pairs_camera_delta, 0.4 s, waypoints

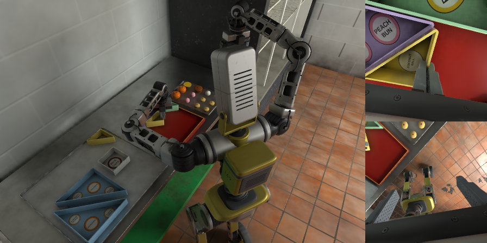R 234 -304 1152, 1 71 70, 91 -30 28, 110. L -114 -26 1432, 1 71 70, 98 -14 13, 3. Base. Camera 1031, -1 -71 -70

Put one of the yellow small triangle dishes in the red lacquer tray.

R: position x=+0 y=+0 z=-1 | L: position x=+0 y=+3 z=+3 grip=-3 | base forward=+0 left=+0 turn_left=+0.0
